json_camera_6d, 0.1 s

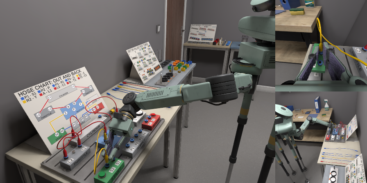R -103 229 708, -33 74 -59, -92 -13 36, 11. Base. Camera 579, -3 -92 -40
{"arm": {"position": [-0.103, 0.229, 0.708], "rotation": [-0.190, -0.666, -0.721, -0.924, -0.127, 0.361], "gripper": 0.011}, "base": [0.000, 0.000, 0.000]}

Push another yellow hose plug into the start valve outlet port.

{"arm": {"position": [-0.104, 0.237, 0.709], "rotation": [-0.189, -0.665, -0.722, -0.924, -0.128, 0.360], "gripper": 0.000}, "base": [0.000, 0.000, 0.000]}
